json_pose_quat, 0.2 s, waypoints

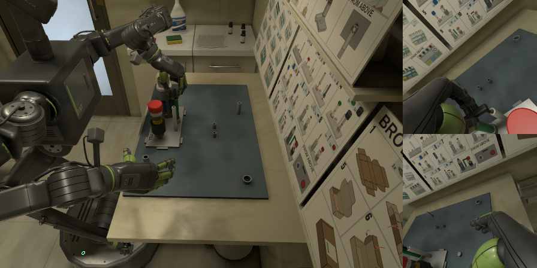R 370 -280 180, -1 89 -45, 96 -11 -24, 96, tips 15 -12 123, 21 106 124, 4 106 125, -13 107 122, -28 104 102. L 401 36 168, 1 0 -100, -100 1 -1, 7, tips 15 -35 124, 24 -57 126, 7 -57 125, -11 -42 56, -22 -42 51. Base. Camera 516 -736 674, -2 74 -67, 100 2 0
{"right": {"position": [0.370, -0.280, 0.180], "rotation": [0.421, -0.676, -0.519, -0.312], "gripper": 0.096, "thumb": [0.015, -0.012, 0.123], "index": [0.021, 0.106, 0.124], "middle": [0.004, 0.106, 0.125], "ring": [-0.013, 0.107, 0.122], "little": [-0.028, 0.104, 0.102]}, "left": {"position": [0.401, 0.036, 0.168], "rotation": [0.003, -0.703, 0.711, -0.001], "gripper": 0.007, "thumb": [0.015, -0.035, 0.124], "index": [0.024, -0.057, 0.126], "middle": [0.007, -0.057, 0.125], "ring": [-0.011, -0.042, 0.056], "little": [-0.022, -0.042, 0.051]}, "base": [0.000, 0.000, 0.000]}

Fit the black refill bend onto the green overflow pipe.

{"right": {"position": [0.369, -0.280, 0.180], "rotation": [0.417, -0.677, -0.520, -0.312]}, "left": {"position": [0.401, 0.034, 0.166], "rotation": [-0.002, -0.703, 0.712, -0.008], "gripper": 0.000, "thumb": [0.017, -0.050, 0.119], "index": [0.022, -0.048, 0.123], "middle": [0.006, -0.051, 0.122], "ring": [-0.010, -0.042, 0.056]}}
